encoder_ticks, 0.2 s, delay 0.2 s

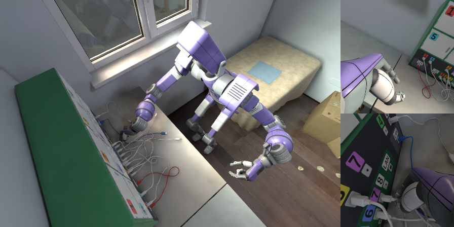R joints 84 20 -50 79 7 -86 154, 717 -163 37, 77 25 -59, 0 -92 -39, 0, tips 10 45 121, 17 50 124, 7 45 63, -10 43 56. L joints -4 37 66 126 95 -68 38, 357 402 163, 42 -73 -54, -86 -50 0, 12, tips 15 -27 124, 15 -66 126, 7 -43 74, -10 -40 66. Torso joints 343. Base. Camera 675 400 1006, -30 -45 -84, -76 64 -7
3004,2278,1480,2944,2129,1069,3800,0,10,45,121,17,50,124,7,45,63,-10,43,56,2005,2463,2804,3481,3129,1277,2476,12,15,-27,124,15,-66,126,7,-43,74,-10,-40,66,343,0,0,2048

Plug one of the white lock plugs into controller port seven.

3008,2274,1481,2934,2122,1082,3800,0,19,70,109,23,22,108,7,45,63,-10,43,56,2006,2465,2801,3479,3127,1278,2476,13,15,-27,125,15,-66,126,7,-44,74,-10,-40,66,344,0,0,2048
